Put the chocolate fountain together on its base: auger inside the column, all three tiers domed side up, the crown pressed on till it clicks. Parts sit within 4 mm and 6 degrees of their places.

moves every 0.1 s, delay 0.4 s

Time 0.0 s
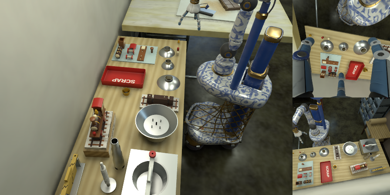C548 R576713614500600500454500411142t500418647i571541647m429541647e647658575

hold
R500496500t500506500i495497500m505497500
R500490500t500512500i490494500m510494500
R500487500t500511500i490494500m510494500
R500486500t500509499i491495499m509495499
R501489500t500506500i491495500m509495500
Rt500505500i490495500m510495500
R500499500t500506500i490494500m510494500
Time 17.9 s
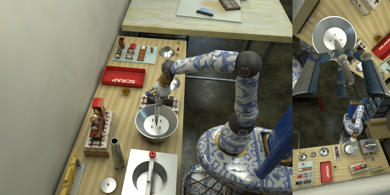C548 R513733448482598509492489599020t500482646i516509646m485509646e589635409

R501506500
R500503500
hold
hold
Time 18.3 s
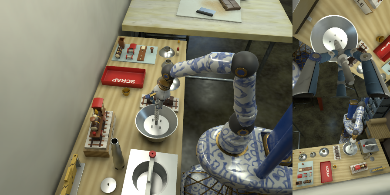C548 R513738448482598509492489599020t500482646i516509646m485509646e587636409

Rt500510495i487492493m514492492
Rt500501500i499500500m501500500
Rt500499500i501500500m499500500
Rt500499500i501501500m499501500
Rt500498500i501500500m498500500
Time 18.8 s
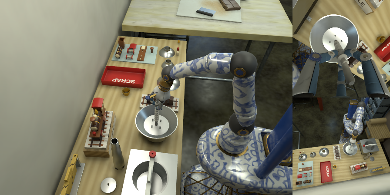C548 R513739448481598509492489599021t500481646i517509646m484510646e587636409

Rt500497500i501501500m498501500
Rt500492500i506504500m493504500
Ri505503500
hold
Rm498501500
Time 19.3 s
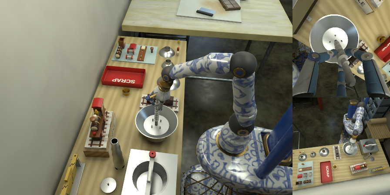C548 R513739448482598509492489599026t500479646i519511647m482510647e587636409

hold
hold
hold
R501491500t500499500i502501500m499501500
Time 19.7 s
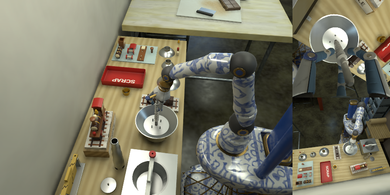C548 R513739448482598509492489599039t500472646i524513647m476514647e587636409

R501480500t500493500i507504500m494503500
R500464500t500488500i511507500m489506500
R500451500t500484500i514508500m486508500
R498449497i510506500
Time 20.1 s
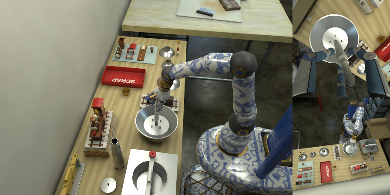C548 R513738448482598509492489599040t500472646i524514647m476514647e587635409

R494455493500499500500t500494500
R484468484500494499500
R476480475499488498500
R472491472499481498500
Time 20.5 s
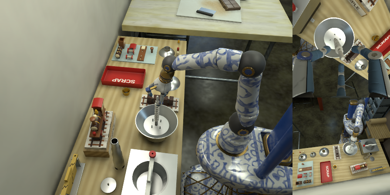C548 R513719448481598509492489599070t500456646i537521647m463521647e595634408

R472498472499476498500
R474502474500474498500
R476504476500474498500
R478504478500474498500
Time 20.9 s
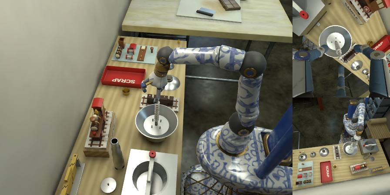C548 R504709438482598505475490596074t500455646i539523647m461523647e591634407

R478505478499474498500
R478506477500474498500
R478506478501475498500
R478506478501475498500
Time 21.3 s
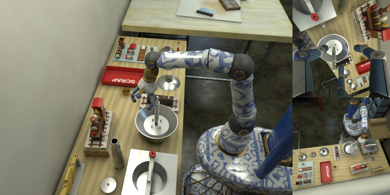C548 R494710427485599499440492579074t500455646i539523647m461523647e581637407

R478507478501474498500
R478508478501474498500
R479509477501475498500
R479509478501475499500
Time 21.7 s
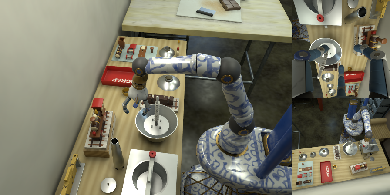C548 R484713417490599495414494550074t500455646i539523647m461523647e570642406

R478509479502474499500
R479511479502474499500
R479513478502475499500
R480514479502475500500
